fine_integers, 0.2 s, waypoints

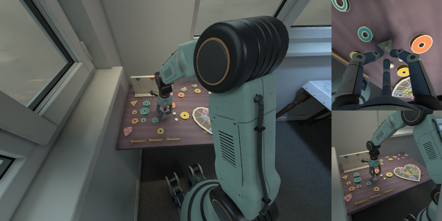R 453 41 68, 0 0 -100, 14 -99 0, 18, tips 0 -17 147, 14 9 146, -15 8 147. Base. Camera 53 184 632, 57 -21 -79, -35 -94 0
45286,4070,6797,-31306,-2186,-31,1778,0,-1711,14659,1417,851,14631,-1490,826,14667,0,0,0

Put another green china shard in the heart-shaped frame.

45322,4164,5546,-31305,-2193,-38,1824,0,-1714,14656,1442,876,14644,-1522,836,14680,0,0,0
